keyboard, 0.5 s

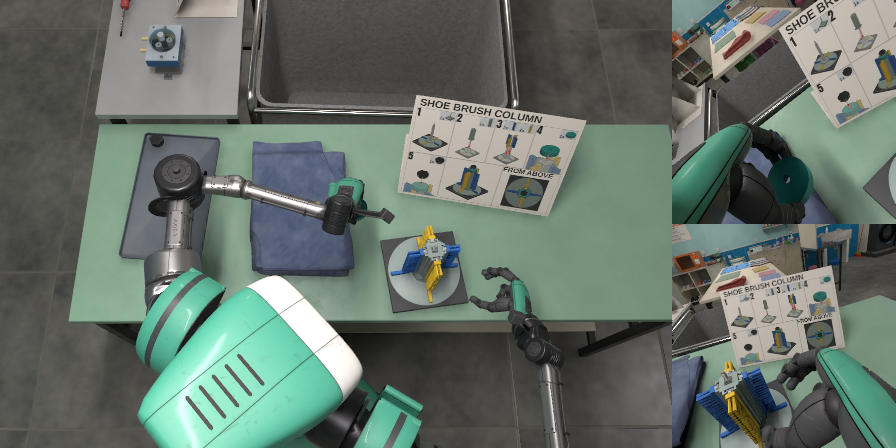R 341 1298 351, -64 67 38, 52 0 86, 51, tips 15 14 125, 24 80 125, 6 80 125, -10 40 66, -22 39 60. L 59 1321 553, 10 99 -1, -12 0 -99, 48, tips 14 -14 124, 23 -78 125, 6 -77 125, -10 -43 56, -22 -42 51. Base. Camera 1531, 1 93 36, 100 -1 0

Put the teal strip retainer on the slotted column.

L> d108 r30 s57 e12 x15 thumb 1 0 0
